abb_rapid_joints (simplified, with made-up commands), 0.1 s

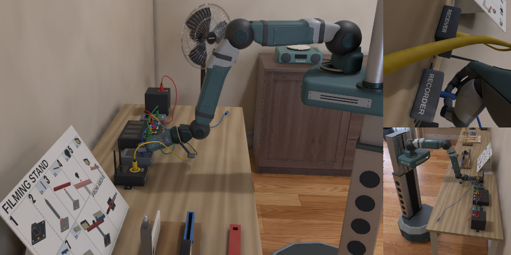R joints -28 82 84 -59 -62, 674 296 45, 86 -15 -49, 28 94 19, 0, tips 12 36 105, 19 55 107, 7 45 63. Torso joints 737. Base. Camera -105 1453 698, 41 -83 -38, -90 -44 1
MoveAbsJ [-27.7,81.7,83.9,-59.5,-62.1], v10, fine, tool0;
g_MoveTo 0.0;
Set_thumb [12.1,36.2,105.1];
Set_index [18.8,55.4,107.3];
Set_middle [6.8,45.0,62.9];
Set_torso [737.3];
Set_base [0.0,0.0,0.0];

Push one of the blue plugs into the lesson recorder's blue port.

MoveAbsJ [-27.7,81.6,84.0,-59.3,-62.4], v30, fine, tool0;
Set_thumb [12.1,35.2,105.1];
Set_index [18.8,56.4,107.3];
Set_middle [6.8,45.0,63.0];
